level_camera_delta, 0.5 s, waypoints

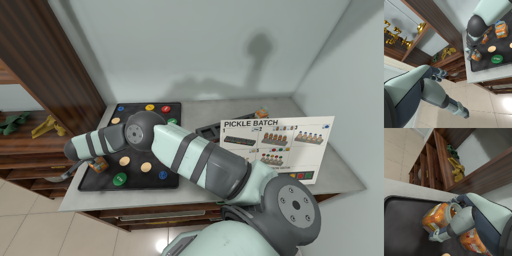R -419 574 311, 0 100 -1, -74 0 68, 73, tips 13 -4 105, 17 82 105, 4 82 106, -11 82 102. L -381 319 33, 0 100 0, 62 0 -78, 81, tips 13 10 103, 18 -89 104, 3 -89 105, -11 -90 102. Base. Head -39 49. Camera 639, 0 75 66, 100 0 0

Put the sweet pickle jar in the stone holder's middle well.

R500499500500500500489t500505500i500495500m500494500r500493500 L500500500500500500500 B500500500 E500500
